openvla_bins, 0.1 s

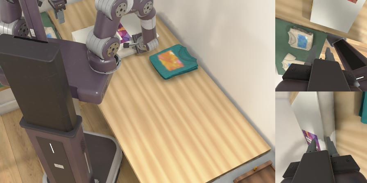R -20 -254 1776, -35 -13 93, 29 93 24, 37. L -376 -354 1642, 0 63 77, 54 65 -53, 32. Base. Camera 1313, 0 -63 -78

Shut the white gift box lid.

129 129 126 127 128 128 114 128 128 128 128 128 128 88 128 128 128
